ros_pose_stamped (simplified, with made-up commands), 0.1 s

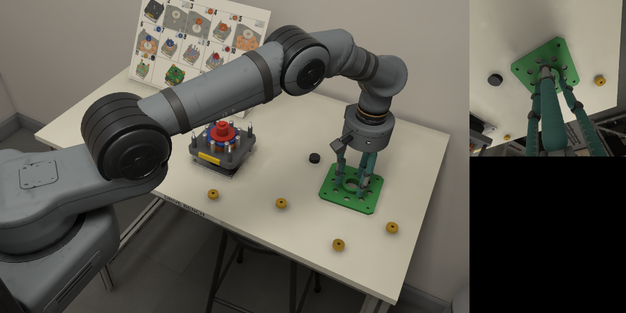R 614 -357 24, 0 0 -100, 30 -95 0, 51. Base. Camera -147 -461 781, 63 36 -69, 49 -87 0
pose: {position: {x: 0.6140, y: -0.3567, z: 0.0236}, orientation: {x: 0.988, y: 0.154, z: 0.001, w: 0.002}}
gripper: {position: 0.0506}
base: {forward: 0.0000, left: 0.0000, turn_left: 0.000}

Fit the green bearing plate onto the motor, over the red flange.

pose: {position: {x: 0.6120, y: -0.3477, z: 0.0446}, orientation: {x: 0.988, y: 0.154, z: 0.001, w: 0.002}}
gripper: {position: 0.0417}
